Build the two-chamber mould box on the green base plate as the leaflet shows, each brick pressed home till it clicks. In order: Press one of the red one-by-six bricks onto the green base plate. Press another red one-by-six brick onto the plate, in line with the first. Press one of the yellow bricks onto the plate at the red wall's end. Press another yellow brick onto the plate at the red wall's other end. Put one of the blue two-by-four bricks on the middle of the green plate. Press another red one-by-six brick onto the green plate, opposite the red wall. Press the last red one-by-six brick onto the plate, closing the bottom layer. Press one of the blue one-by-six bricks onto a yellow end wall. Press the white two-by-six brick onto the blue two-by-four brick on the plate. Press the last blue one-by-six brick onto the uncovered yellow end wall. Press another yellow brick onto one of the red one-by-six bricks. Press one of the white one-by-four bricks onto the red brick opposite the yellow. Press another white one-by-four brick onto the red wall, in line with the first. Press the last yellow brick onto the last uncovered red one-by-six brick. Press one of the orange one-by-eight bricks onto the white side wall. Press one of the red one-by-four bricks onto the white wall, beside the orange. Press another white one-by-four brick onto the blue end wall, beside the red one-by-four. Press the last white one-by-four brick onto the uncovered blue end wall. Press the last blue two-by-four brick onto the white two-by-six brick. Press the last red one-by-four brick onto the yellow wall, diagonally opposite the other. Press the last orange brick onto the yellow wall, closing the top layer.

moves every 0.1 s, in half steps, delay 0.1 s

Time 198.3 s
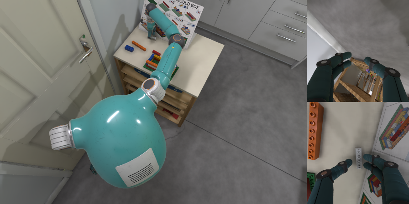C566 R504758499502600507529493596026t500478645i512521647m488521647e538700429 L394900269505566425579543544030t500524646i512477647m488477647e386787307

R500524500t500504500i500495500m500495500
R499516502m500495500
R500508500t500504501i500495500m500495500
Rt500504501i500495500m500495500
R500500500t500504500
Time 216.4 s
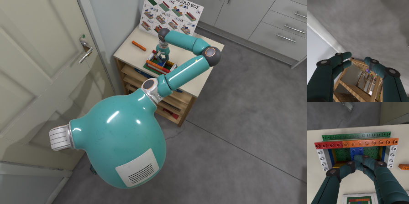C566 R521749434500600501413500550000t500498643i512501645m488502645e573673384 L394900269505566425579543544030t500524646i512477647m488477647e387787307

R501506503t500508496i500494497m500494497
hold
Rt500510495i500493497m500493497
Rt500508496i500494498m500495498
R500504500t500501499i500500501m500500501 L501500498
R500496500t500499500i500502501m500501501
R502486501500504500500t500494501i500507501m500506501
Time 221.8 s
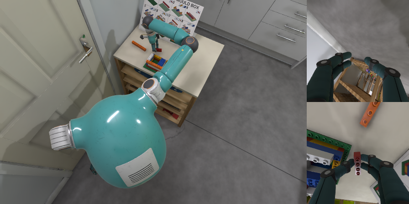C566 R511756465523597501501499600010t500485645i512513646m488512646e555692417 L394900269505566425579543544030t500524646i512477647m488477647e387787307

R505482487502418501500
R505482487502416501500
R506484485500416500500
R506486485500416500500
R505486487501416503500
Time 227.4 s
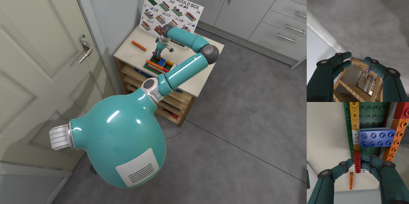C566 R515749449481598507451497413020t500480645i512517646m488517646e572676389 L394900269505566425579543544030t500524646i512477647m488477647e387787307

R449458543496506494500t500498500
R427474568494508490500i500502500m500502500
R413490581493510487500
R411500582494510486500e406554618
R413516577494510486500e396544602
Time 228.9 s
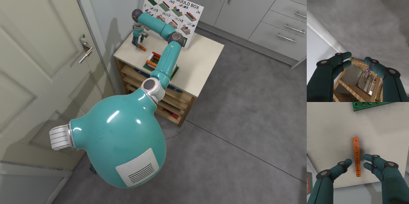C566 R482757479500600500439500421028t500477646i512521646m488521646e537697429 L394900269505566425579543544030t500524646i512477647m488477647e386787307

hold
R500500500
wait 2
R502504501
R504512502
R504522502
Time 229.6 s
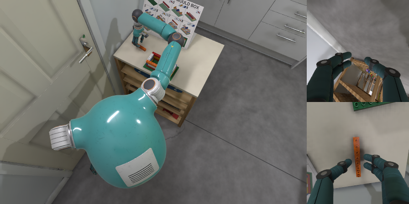C566 R482758479500600500439500421028t500477646i512521646m488521646e537698429 L394900269505566425579543544030t500524646i512477647m488477647e386787307

R500528500t500505500i500496500m500497500
R500526500t500506500i500495500m500496500
R500516500t500506500m500496500
R500508500t500506500i500495500m500496500
Ri500495500m500496500
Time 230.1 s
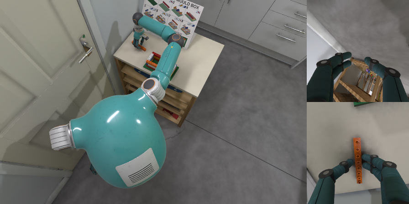C566 R483763480500600500439500421019t500482646i512517647m488518646e537700429 L394900269505566425579543544030t500524646i512477647m488477647e386787307

Rm500496500
R500498500t500506498i500496499m500497499
R500488500t500517492i500488495m500489496
R501474498500498500500t500525486i500482491m500483492
R505456496t500520490i500484493m500485494
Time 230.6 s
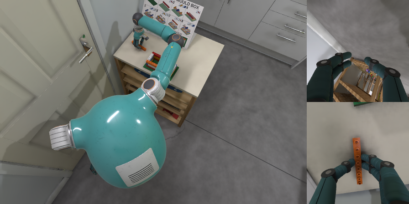C566 R483762479500600500439500421011t500487645i512514647m488515646e537699429 L394900269505566425579543544030t500524646i512477647m488477647e386787307

R512440490498498499500
R530432477497496501500
R551432461e553460467
R570448446499494502500e570458451
R582468436497494501500
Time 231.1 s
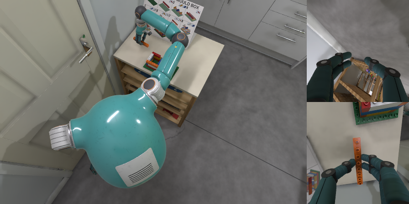C566 R491745473499600499441499419010t500488645i512514646m488515646e548690422 L394900269505566425579543544030t500524646i512477647m488477647e387787307

R587486432496494500500
R589494431497494501500
R589498431497494501500
R589498431497494501500
R586500434497494501500
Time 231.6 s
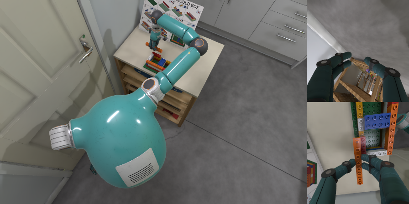C566 R515742454499600497446497416010t500488645i512514646m488515646e568680399 L394900269505566425579543544030t500524646i512477647m488477647e387787307

R580500436497494501500e539470410
R569500445497496501500
R556502457497498501500
R540504471
R525506481498498499500
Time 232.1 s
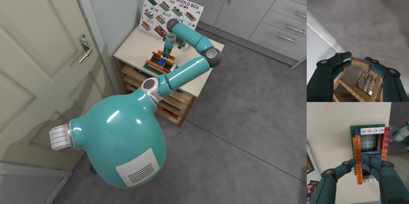C566 R532742440498600496449495414010t500488645i512514646m488515646e575674382 L394900269505566425579543544030t500524646i512477647m488477647e387787307

R514508491
R505510498
R500508500
hold
R500502500
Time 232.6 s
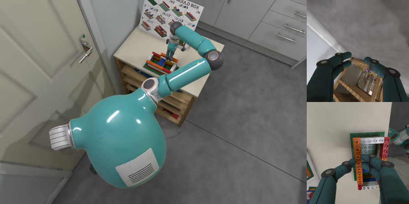C566 R536744437498600495450495414010t500488645i512514646m488515646e575673378 L394900269505566425579543544030t500524646i512477647m488477647e387787307

hold
hold
hold
hold
R497504501500504500500
R497508501501506503500
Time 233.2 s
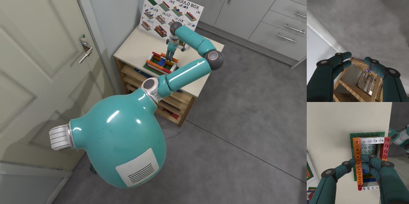C566 R536745437498600495450495414010t500488645i512514646m488515646e575673378 L394900269505566425579543544030t500524646i512477647m488477647e387787307

R499514502t500518492i500484493m500485494
R500518500
R496520500
R496518500
R498514499
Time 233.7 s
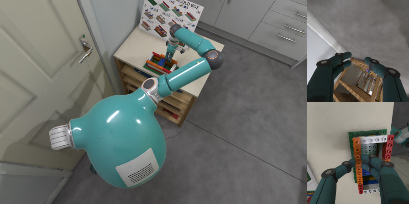C566 R535749438497600495448494415010t500487645i512514646m488515646e575673379 L394900269505566425579543544030t500524646i512477647m488477647e387787307

R498510499t500517492i500485494m500486494
R498508499
R500508500
R500512500
R500514500
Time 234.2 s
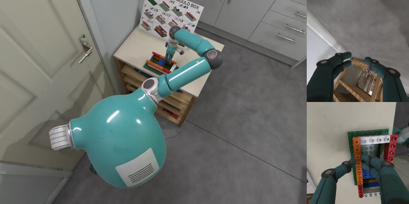C566 R535752437497600495448494415010t500487645i512514646m488514646e575673380 L394900269505566425579543544030t500524646i512477647m488477647e387787307

R500522500
R500530500
R500532500t500518492i500483493m500484494
R500530500t500521489
R500524500t500522488i500482492m500482493
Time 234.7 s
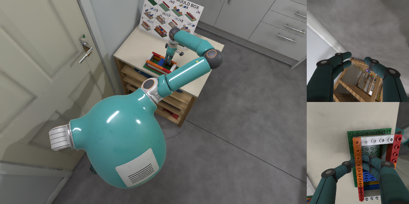C566 R535754437497600496448495415010t500488644i512514646m488515645e575673381 L394900269505567426579543544030t500524646i512477647m488477647e388787307

Ri500481492
Rt500524488i500480492m500481493
Rt500525486i500478491m500479491
Rt500520490i500483493m500483494
R500510500t500507497i500494498m500494498
R501502498t500499500i500501500m500501500
R500502500t500498500i500502500m500502500
R500500500t500497500i500503500m500503500
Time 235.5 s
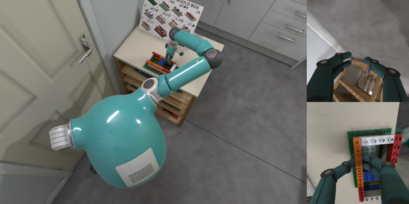C566 R535754438497600495448494415013t500486644i512516646m488517646e575673381 L394900269505566425579543544030t500524646i512477647m488477647e387787307

R500490500t500497500i500503500m500503500
R499476497t500496500i500503500m500503500
R499458497t500486501i500512501m500512501
R498442495t500478501i500519500m500520500e506502485
R496426487t500472501i500526500m500526500e506502480
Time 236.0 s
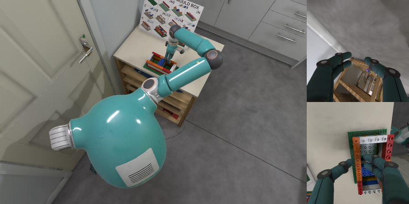C566 R535748437497600495448494415030t500477645i512524647m488524646e575673379 L394900269505566425579543544030t500524646i512477647m488477647e387787307

R493416478t500471500i500528500m500529500e505498478
R490418475t500473500i500529500m500528500
R492428476t500472500i500526500m500529500
R494444481t500478500i500521499
R496458487t500487500i500513499
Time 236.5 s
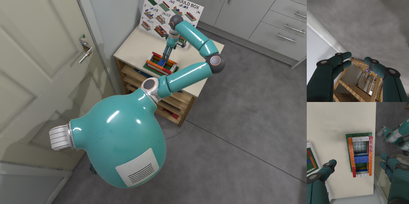C566 R533726431497600496448495415122t500430646i512568647m488571647e576672373 L394900269505566425579543544030t500524646i512477647m488477647e387787307

R496478494t500494499
Rm500501500
Rt500499500
R500502500
hold
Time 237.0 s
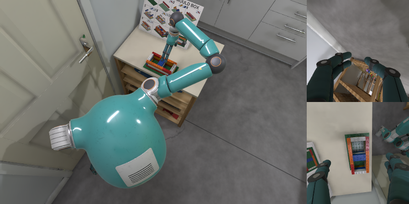C566 R532723430497600495448494415126t500424646i512574646m488574647e576672373 L394900269505566425579543544030t500524646i512477647m488477647e387787307

hold
hold
hold
hold
hold
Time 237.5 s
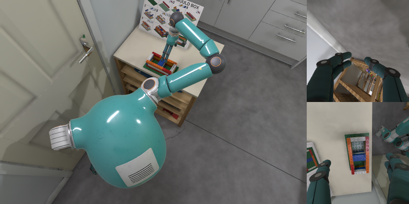C566 R532723430497600495448494415126t500425646i512574646m488574647e576672373 L394900269505566425579543544030t500524646i512477647m488477647e387787307

hold
hold
hold
hold
hold
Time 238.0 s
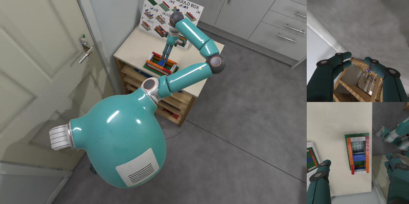C566 R532723430497600495448494415126t500425646i512574646m488574647e576672373 L394900269505566425579543544030t500524646i512477647m488477647e387787307

done
